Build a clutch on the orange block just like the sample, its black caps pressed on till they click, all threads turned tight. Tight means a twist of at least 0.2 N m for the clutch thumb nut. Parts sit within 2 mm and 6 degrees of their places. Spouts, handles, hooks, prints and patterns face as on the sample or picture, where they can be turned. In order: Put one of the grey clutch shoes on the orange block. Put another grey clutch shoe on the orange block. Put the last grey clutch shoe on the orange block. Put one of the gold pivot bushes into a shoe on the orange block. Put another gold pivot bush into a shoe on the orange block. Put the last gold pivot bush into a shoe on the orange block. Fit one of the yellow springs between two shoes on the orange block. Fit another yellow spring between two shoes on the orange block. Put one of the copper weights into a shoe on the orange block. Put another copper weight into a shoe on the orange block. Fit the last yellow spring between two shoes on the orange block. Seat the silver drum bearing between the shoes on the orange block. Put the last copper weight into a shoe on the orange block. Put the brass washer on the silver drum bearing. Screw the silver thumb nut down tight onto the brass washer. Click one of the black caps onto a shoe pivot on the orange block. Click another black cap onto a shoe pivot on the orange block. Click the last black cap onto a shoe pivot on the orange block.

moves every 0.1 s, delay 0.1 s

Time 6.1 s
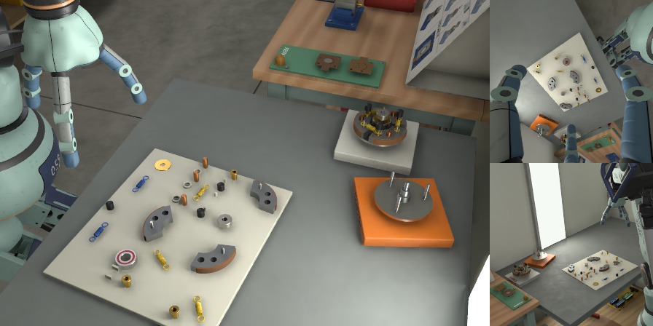C542 R451608392501600500492500600142t500418647i571541647m429541647e403537464

hold
R500498500
R500492500e499493500
R500485500e499485499
R500480500e499480499
R501475500e499479500
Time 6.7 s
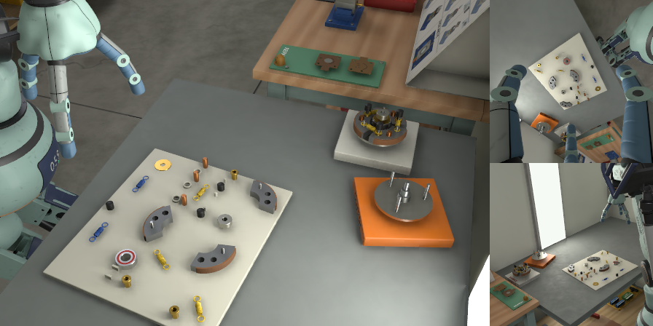C542 R451602392501600500492500600142t500418647i571541647m429541647e402532464

R501473500e499479500
R500477500e499479500
R500480500e499479500
R501480500e499478500
R501479500e499478500
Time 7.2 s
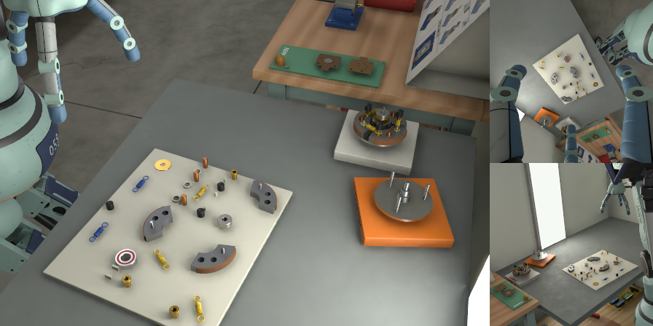C542 R451589392501600500492500600142t500418647i571541647m429541647e402520464

R500479500e499477500
R500479500500500499500e499476500
R501480500e499476499
R500481500500500500500e499476499
R500486500e500476498
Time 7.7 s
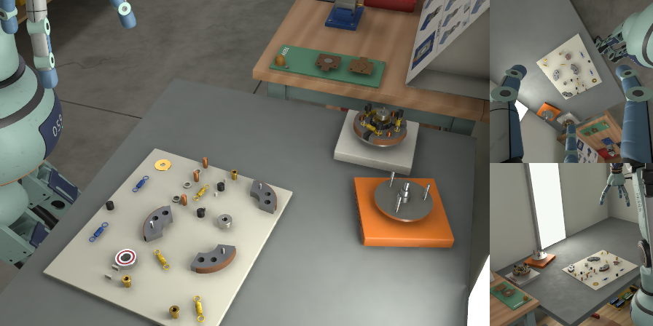C542 R451577392502600500492500600142t500418647i571541647m429541647e401508464

R499493500500500501500e500482498
hold
hold
R498500500
hold
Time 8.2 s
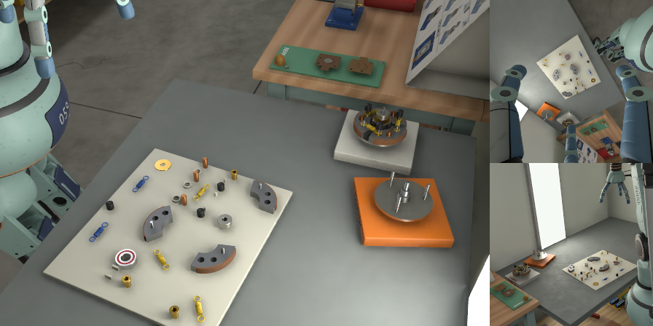C542 R451576392501600500492500600142t500418647i571541647m429541647e401503463

hold
B501499497
B505493486
B509486471
B514478455
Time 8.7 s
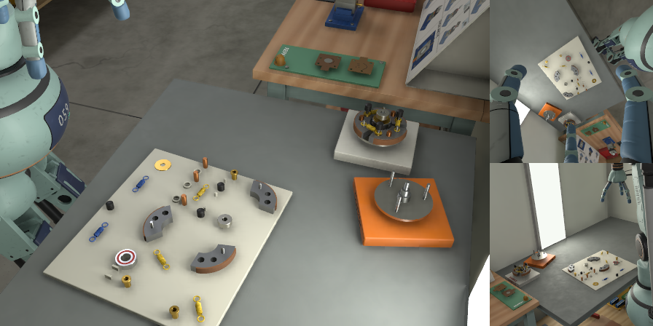C542 R449575388501600499497501600142t500418647i571541647m429541647e403503460

B518472443
B520468436
B520467433
B519467433
B518470439
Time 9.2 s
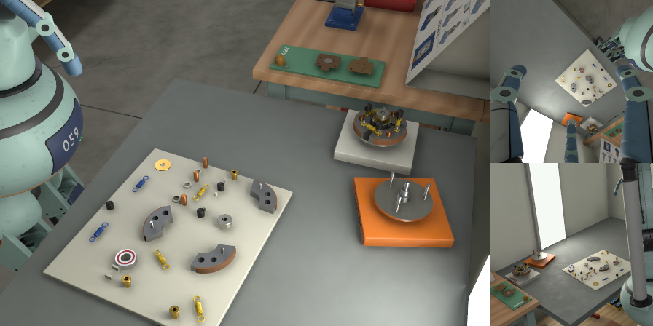C542 R438576358501600500520500598142t500418647i571541647m429541647e409503440

B515475450
B511482464
B506491479
hold
hold
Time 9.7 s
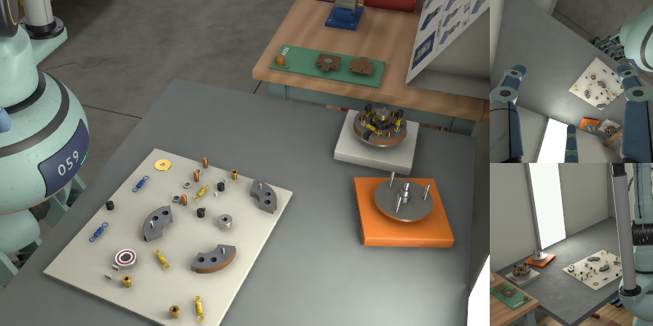C542 R429576345501600500532500595142t500418647i571541647m429541647e410503430

hold
hold
hold
hold
hold
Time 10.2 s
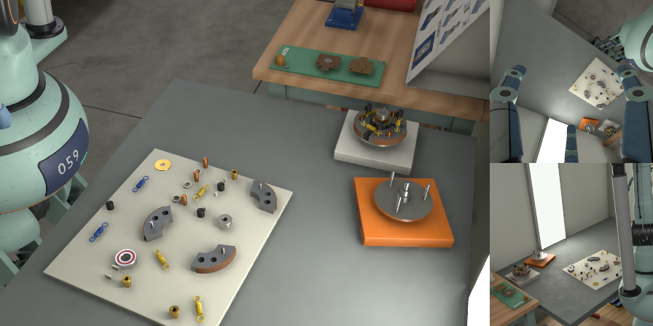C542 R429576346501600500531500595142t500418647i571541647m429541647e410503430

hold
hold
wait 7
R506502503t500511500i491495500m509495500
R513505506t500512500i490494500m510494500
R520508510t500511500i490495500m509495500
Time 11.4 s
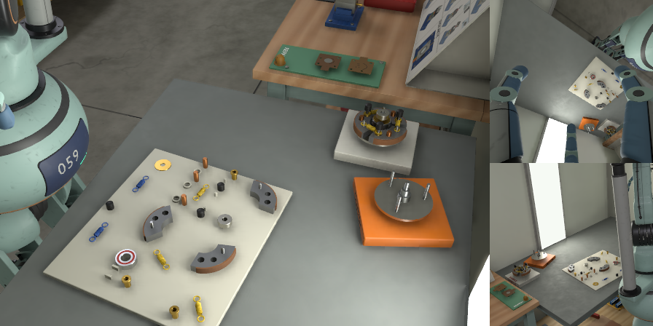C542 R431577347501600500531500595131t500427647i564537647m436537647e411503431

R528511514500500499500t500507499i491495499m509495499
R536514519t500506500i491495500m509495500
R541516521500500499500t500505500i491494500m509495500
R545517523500500498500t500506500i490494500m510494500
R547517523t500507500i490494500m510494500
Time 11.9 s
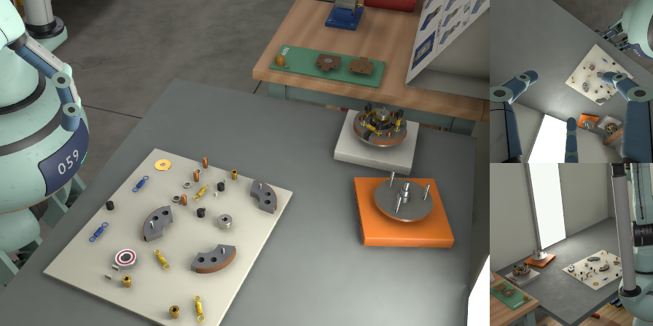C542 R451584357502600500531500595104t500437647i550529647m449529647e413503434

R547517524499500498500t500508500i490494500m510494500
R547518524500500497500t500508500i490494498m510494499
R547517523500500497500t500508500i490494494m510494495
R547518523t500508500i490494491m510494491
R547518524500500498500t500508500i489494488m511494487
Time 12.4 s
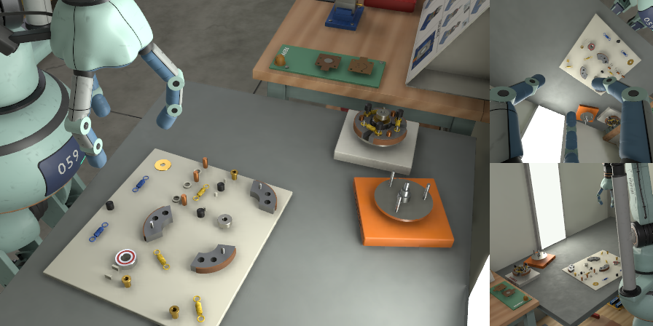C542 R476594371504600499532500595071t500449647i534520642m465520642e419504433

R547517523500500497500t500511495i496498494m504498494
R547517523500500497500t500512491i496498494m504498494
R547518523500500497500t500512489
R547518523t500511492i498499498m503498498
R547518523500500498500t500510498i491495495m509495495
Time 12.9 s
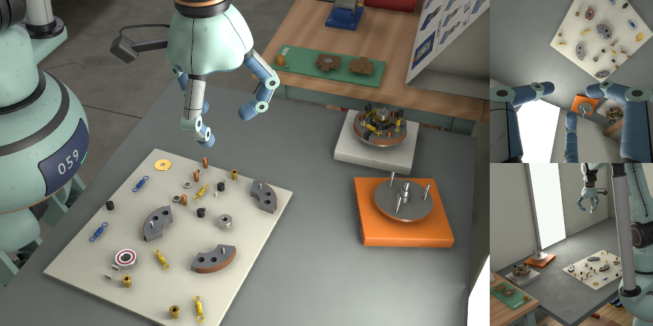C542 R501603384508600498532499595048t500467636i527516632m473516633e430508430

R547519524500500497500t500499500i499500500m501500500
R546519523500500497500t500499497i501501500m499501500
R546519523500500497500t500500498i498499500m502499499
R546520522t500500498i502501501m498501501
R547520523500500498500t500500499i502501501m498501501
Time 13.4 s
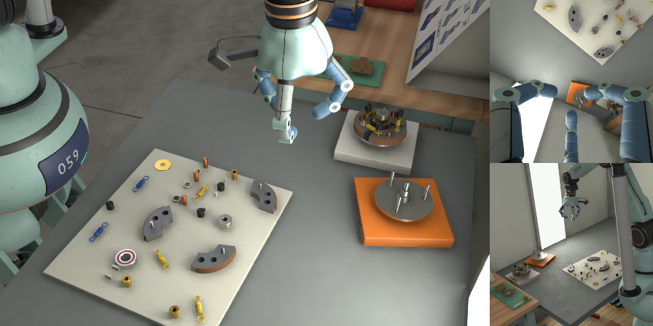C542 R526614397511599498532498595041t500469634i524514631m476514631e447517429

R546521523500500497500
R546522523
R545522522500500498500
R544523522500500497500
R544524522
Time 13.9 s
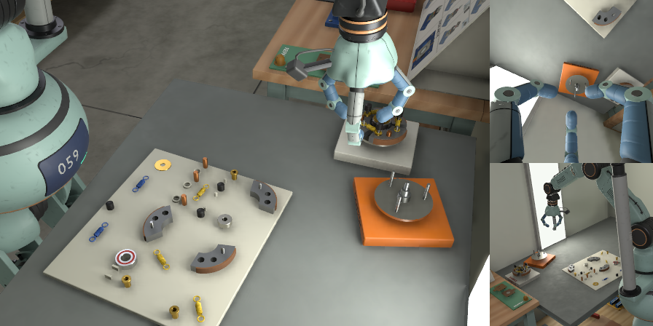C542 R551626410514599498532497595046t500469633i527516632m473516633e464531431

R544526521499500497500
R543528521
R540529519500500498500
R538531518500500498500
R531532515500500498500
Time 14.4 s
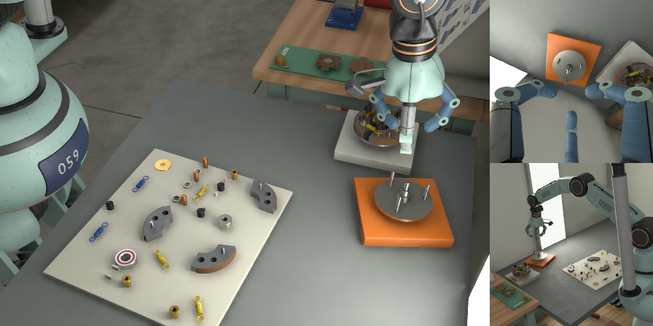C542 R573641422516599498531497595046t500469633i527516632m473516633e481553436

R524531512500500498500
R515527506
R509524504
R504518502
R501513500500500499500
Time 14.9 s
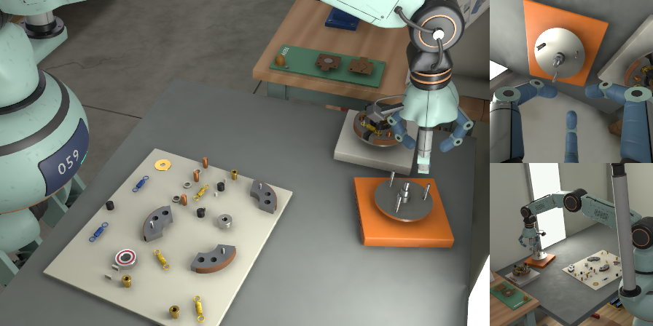C542 R581655426518598498531497595046t500469633i527516632m473516633e487568437

R500507499
hold
hold
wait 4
R500503499
R499506497
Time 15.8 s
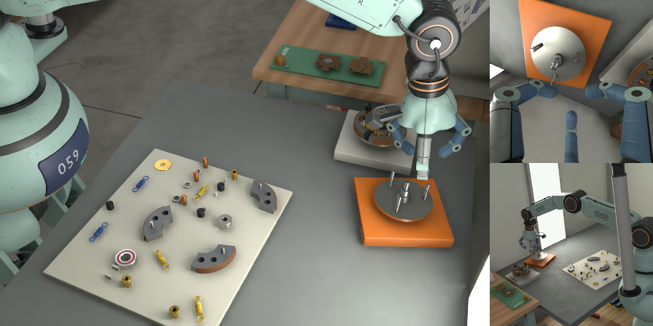C542 R581657426518598498531496595046t500469633i527516632m473516633e487569437

R499508498
R500509499
R500512500
R500515500
R500516500
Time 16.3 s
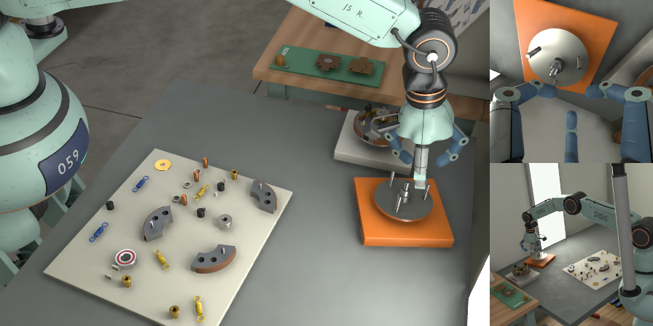C542 R581663425518598498531496595046t500469633i527516632m473516633e488572437

R500515500
R500512500
R500509500
R498504501
R496501502
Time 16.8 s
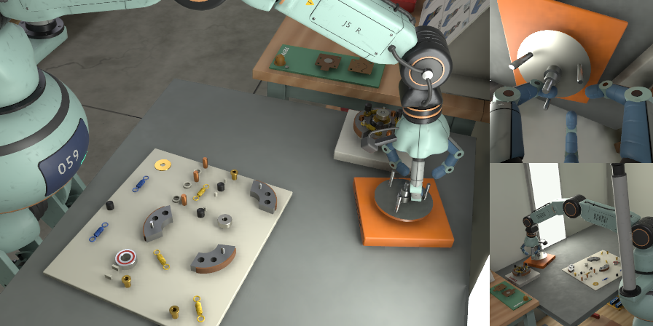C542 R581668425518598498531496595046t500469633i527516632m473516633e489575437

R492499503
R487500504
R482501506500500500500
R477501508
R473501510
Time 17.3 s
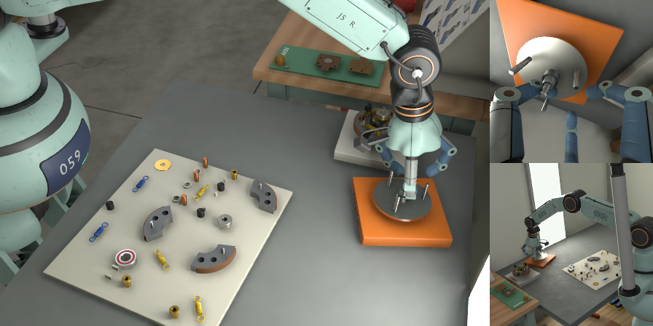C542 R578668426521598498528496596046t500469633i527516632m473516633e487566437

R470502510
R473502508
R477502507t500501499
hold
hold
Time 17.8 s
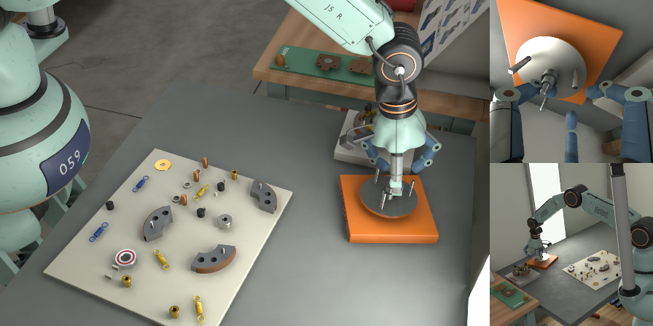C542 R572668428520598498526496596046t500468633i527516632m473516633e485561438

Rt500501499
hold
Rt500501499
R490501503
Rt500501499
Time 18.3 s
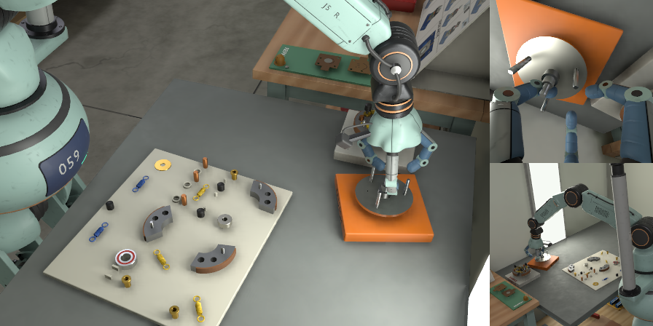C542 R571668429519598498528496596046t500469633i527516632m473516633e485561438

hold
hold
hold
R493501502t500502499
hold
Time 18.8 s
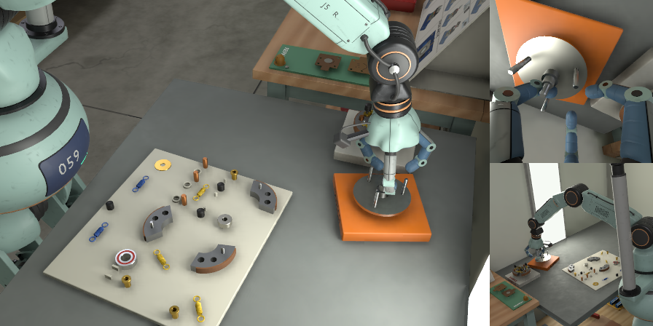C542 R570668429519598498529496596046t500469632i527516632m473516633e485560438

hold
hold
Rt500501499
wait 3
Rt500501500
R495500502
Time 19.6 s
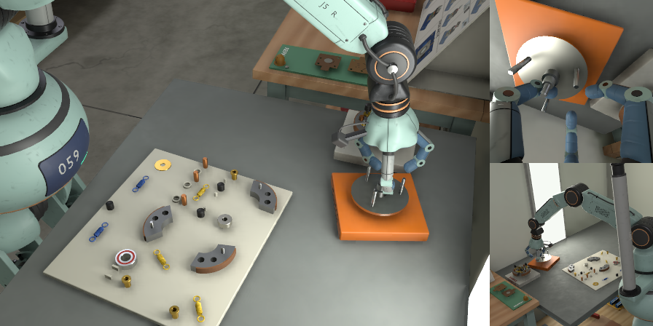C542 R569668429519598498530496595046t500469632i527516632m473516633e484560438

R492500503
R488501504t500501500
R486501504t500501500
R486501505
R487502504
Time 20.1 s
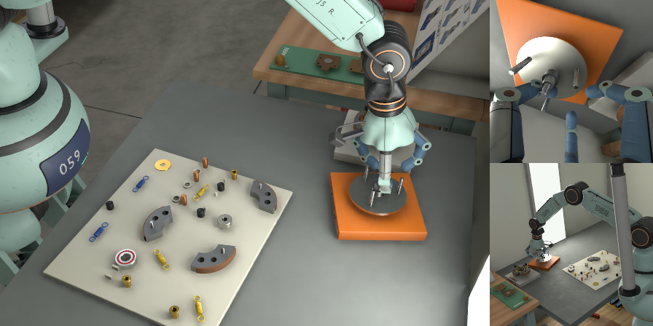C542 R568668430520598498528496596046t500469633i527516632m473516633e484557438

hold
hold
hold
R496502501
R502502499
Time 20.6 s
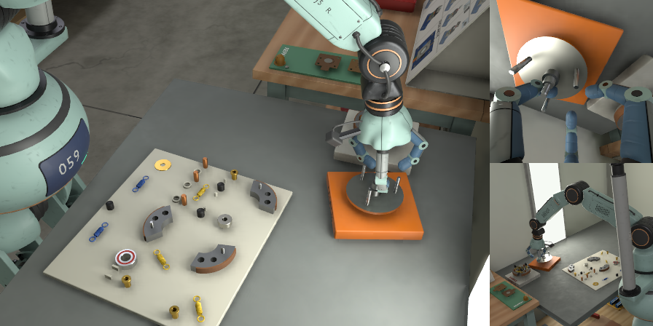C542 R567668430519598498529496596046t500469633i527516632m473516633e483558438

R505501498t500500501
R507499498
R505493498
R502488499t500500499
R500481499
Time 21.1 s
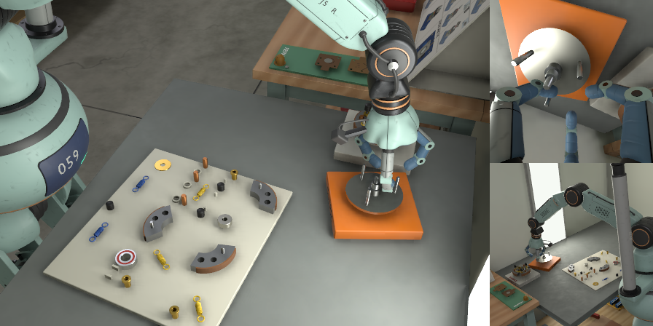C542 R569665429519598498531496595046t500469634i527516632m473516633e484559438

R500479500
R500483500
R500490500
R500495500
hold
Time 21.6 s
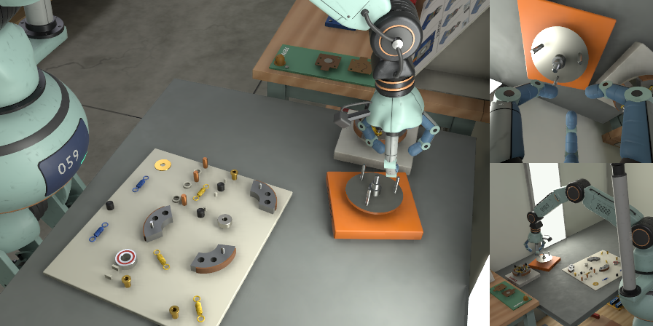C542 R569658429519598498531496595046t500469633i527516632m473516633e482554438

R500500500
hold
R499500500500500501500
R494501502500500505500
R488501504501500509500
R481504506502500511500
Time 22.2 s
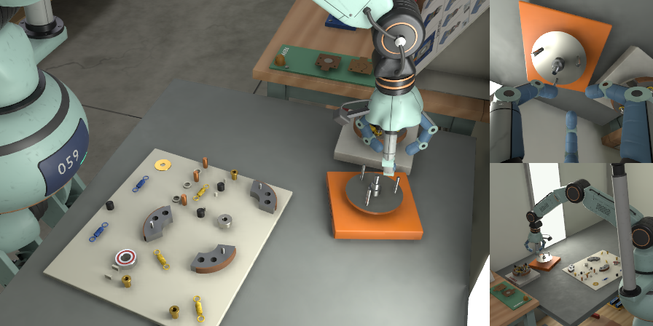C542 R567658430512599498532498595046t500469633i527516632m473516633e483555439

R476508508502499512500
R482516506501499508500
R491522503501500504500
R497522501
R500516500
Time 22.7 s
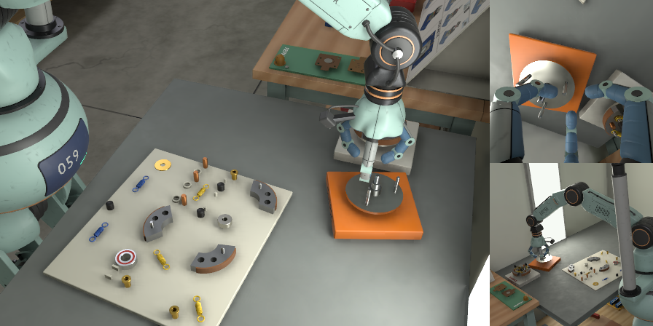C542 R559666432500600500531500595046t500469633i527516632m473516633e484560439

R502508499
R504502498
R506500498
R506501498
R507500497
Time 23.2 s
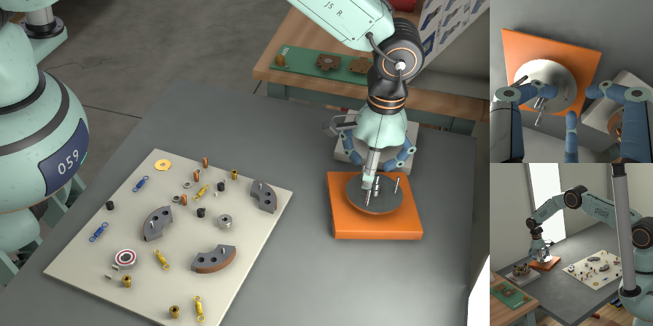C542 R560669432499600500531500595045t500470632i527516632m473516633e486563439

R510500496t500499500
R512500496
R512499495t500498501
R512499495
Rt500497502
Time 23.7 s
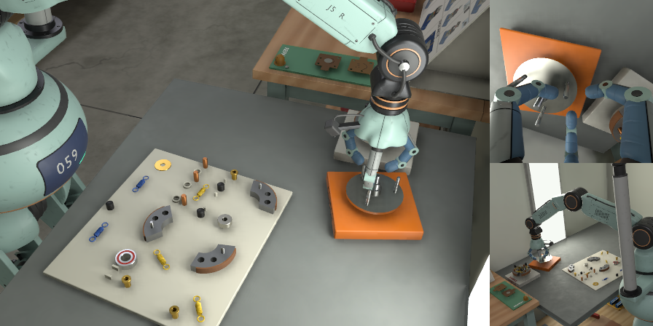C542 R562669432499600500534500594045t500471632i527516632m473516633e486566439

hold
Rt500497502
hold
Rt500496502
R506500496
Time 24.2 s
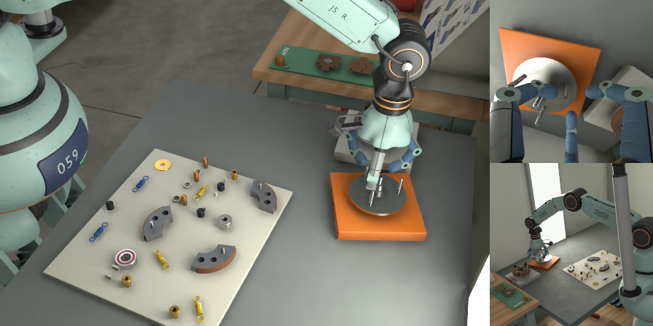C542 R563668431500600500533500594045t500470632i527516632m473516633e487566438

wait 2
Rt500496502
hold
Rt500496502
hold
Rt500495502
hold
R500500499
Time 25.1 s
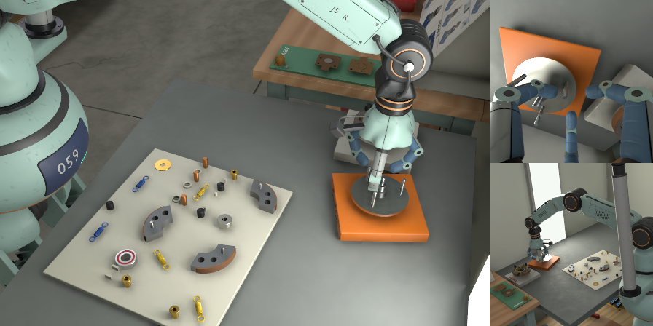C542 R563668431500600500532500595046t500469632i527516632m473516633e487566438

R495500501
R492500502t500497502
R491499503t500500501
R494494502500500500500t500503499
R497489501t500504498
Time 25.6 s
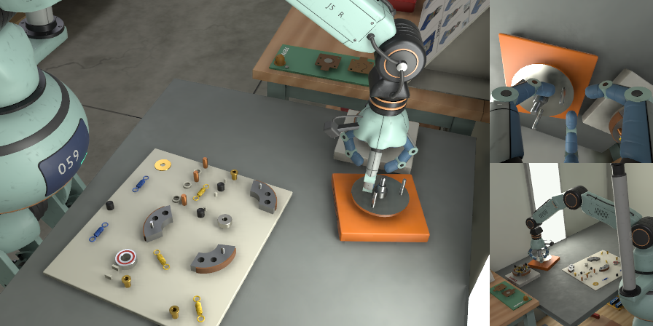C542 R560668432500600500531500595048t500465635i527516632m473516633e485561439

R499484500
R500479500
R500481500
R500486500
R500493500
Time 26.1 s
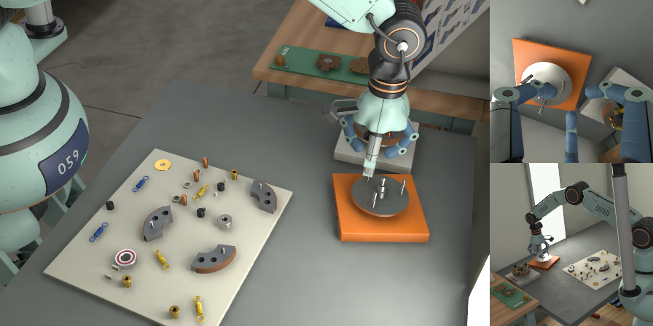C542 R560659432500600500531500595046t500469633i527516632m473516633e483556439

hold
hold
hold
R498495499t500505500i494496500m506496500
R493490496t500510500i490494500m510494500
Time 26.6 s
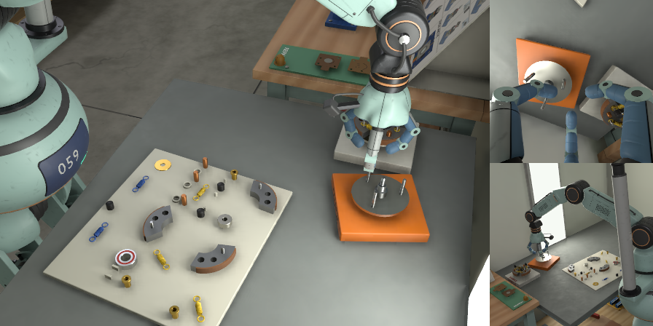C542 R559657432500600500531500595044t500470633i526515633m474515633e483555439

R484489490500501500500i490494500m510494500
R475492485500503500500t500509500i493496500
R466494480500504500500t500502499i497498498m503498498
R459495476500505500500t500501500i496498500m504498500
R455497473500505501500t500502500
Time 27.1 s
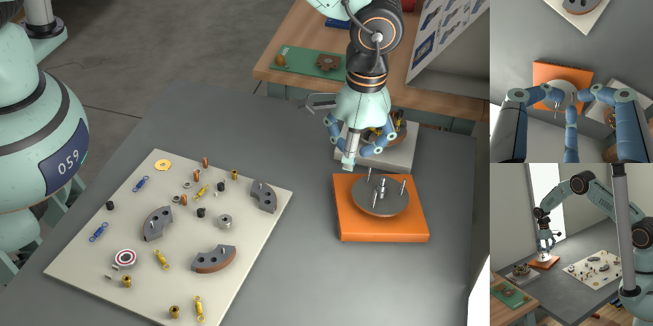C542 R545653422501600500537500593022t500480632i516509632m484509632e474541434

R454500472500505501500t500503501
R454502472500505501500t500504500
R454503472500505500500t500503498i494497497m506496497
R454505473500505500500t500500499i500499500m501499500
R454507473500506501500t500501500i501500500m499500500
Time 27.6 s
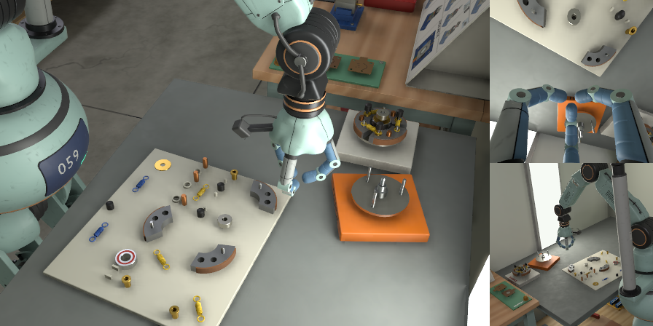C542 R520654407501600500545499589011t500484631i511507631m489506632e462530427

R456510474499506501500
R459512475499505501500
R463515478500505501500
R469517482500505500500
R478518487500505500500
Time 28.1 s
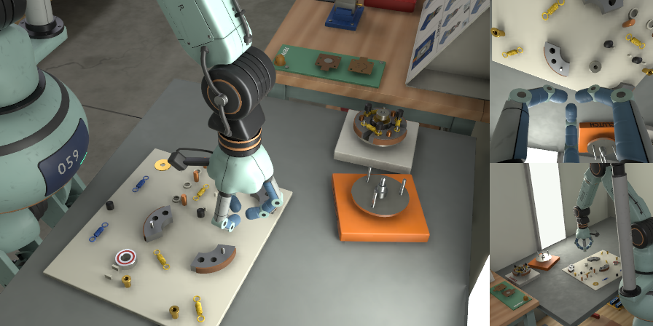C542 R499662394501600500554499584015t500485632i513507632m487507633e456528418

R485518491500504501500
R492515495500503501500
R497511498499502500500
R499506500
hold
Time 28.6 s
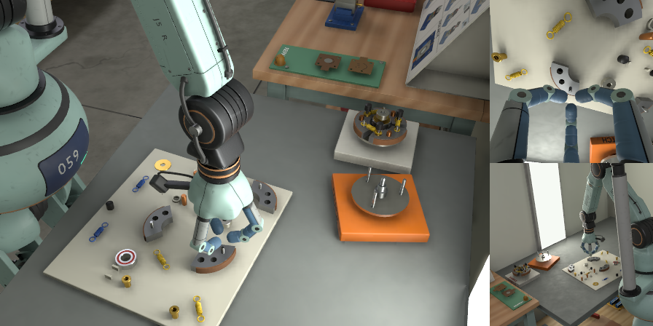C542 R495669391500600500558500581015t500485632i513508632m487507633e458531415

R500500500500500500500
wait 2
R501504499500501500500
R501508499
R500512499
R500513500
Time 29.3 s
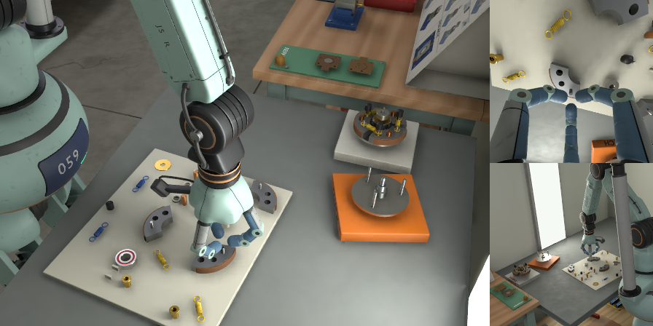C542 R495672391500600500559500581015t500485632i513508632m487507633e460533414

R500511500
R500508500
R500505500
R500503500
hold
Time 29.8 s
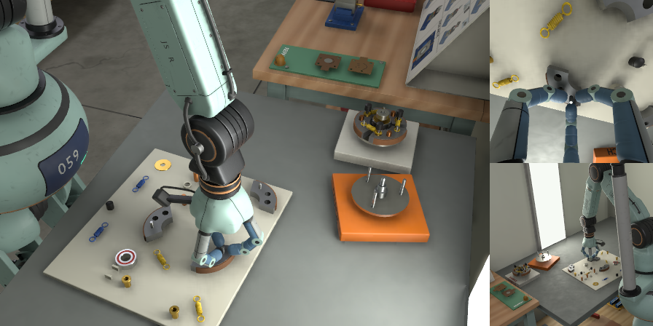C542 R495676391500600500559500581015t500485632i513508632m487507633e462536413

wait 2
Rt500505500i496498500m504498500
hold
Ri496498500m504498500
Rt500504500i496498500m505498500
Rt500504500i496498500m504498500
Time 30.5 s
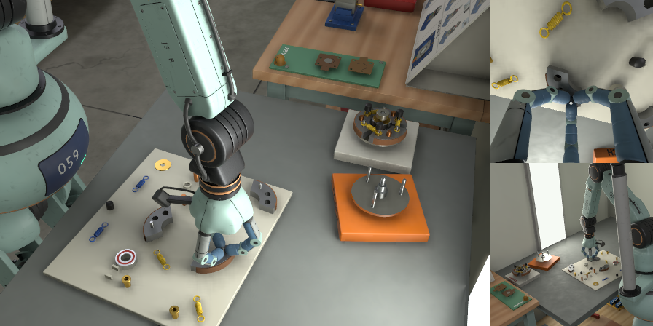C542 R495676391500600500559500581006t500489632i510506632m490506633e462536413

Rt500502500i496498500m504497500
Rt500501498i497498497m503498497
Rt500504496i493496493m507495493
Rt500508493i489494489m511494489
Rt500509494i489494491m511494490
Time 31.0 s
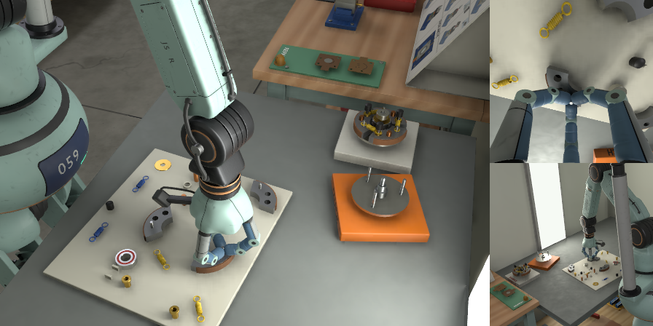C542 R495676391500600500559500581001t500491632i508504631m493504632e462536413

hold
Rt500508495m511494492
hold
hold
R500493500
R500486500
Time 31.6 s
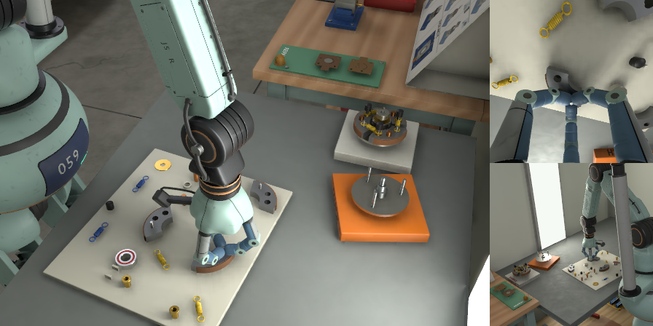C542 R495676391500600500559500581001t500492632i508504631m493504632e461535413

R501477500
R504471501500501500500
R515467504500502500500
R528468508500504500500
R539473510500506500500
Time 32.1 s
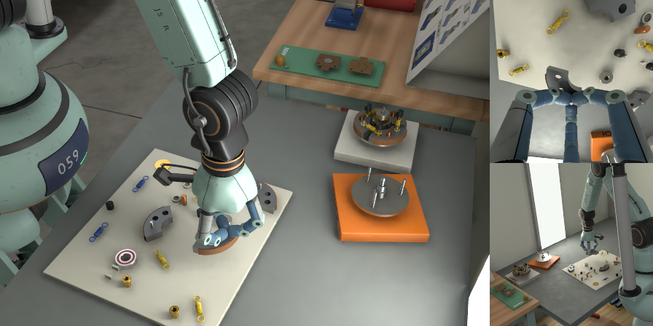C542 R500661392500600500561500579001t500492632i508504631m493504632e456527419

R545479512500507500500
R548485513501508500500
R550489513501508500500
R550492513500508500500
R550494514500508499500
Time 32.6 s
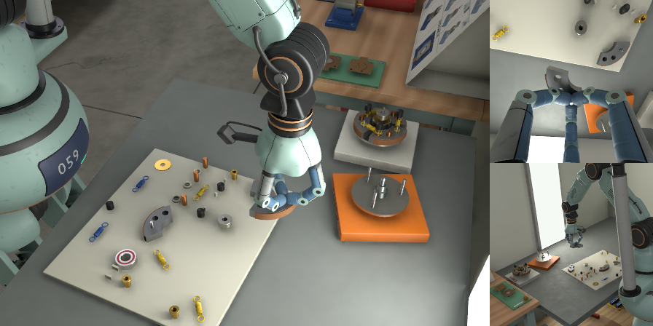C542 R525652399500600500572500570001t500492632i508504631m493504632e465534424

R551496514500508499500
R551498513500508499500
R550500513500508499500
R547501513500508499500
R542502511500508499500
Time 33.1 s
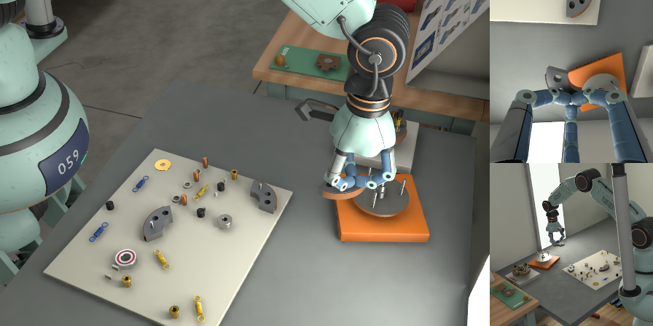C542 R552650407500600500581500558001t500492632i508504632m493504632e478551428

R536504510500508499500
R529506507500506499500
R522507505500504500500
R513508503
R505509501
